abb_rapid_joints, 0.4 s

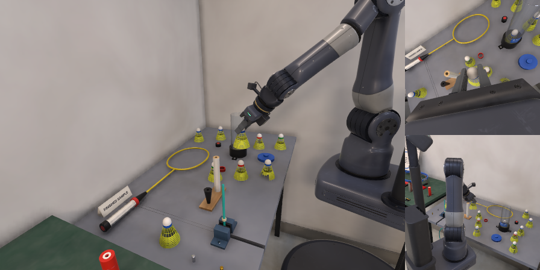R joints -48 13 111 -51 37 -96, 416 236 238, 65 1 -76, 1 -100 0, 25. Torso joints 468. Base. Camera -30 882 526, 66 -66 -36, -72 -69 -6
MoveAbsJ [-47.9,13.5,111.1,-51.3,37.4,-95.5], vmax, fine, tool0;
g_MoveTo 25.4;
Set_torso [468.3];
Set_base [0.0,0.0,0.0];

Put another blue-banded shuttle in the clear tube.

MoveAbsJ [-34.4,10.0,105.5,-42.3,39.8,-111.6], vmax, fine, tool0;
g_MoveTo 19.8;
Set_base [0.0,-0.2,0.0];
